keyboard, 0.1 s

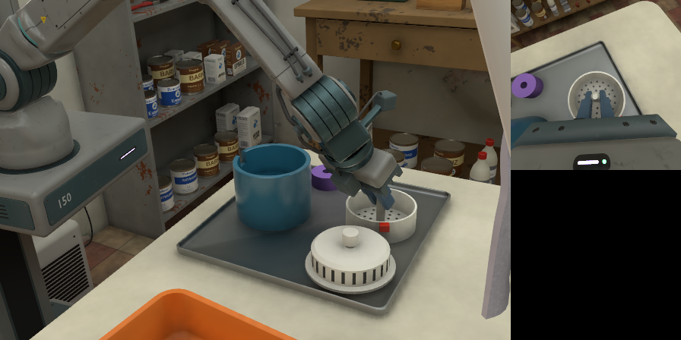R 168 469 802, 43 83 35, 64 0 -77, 13. Camera 525, -3 45 89, 100 6 0

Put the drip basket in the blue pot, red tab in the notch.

> r14 x13
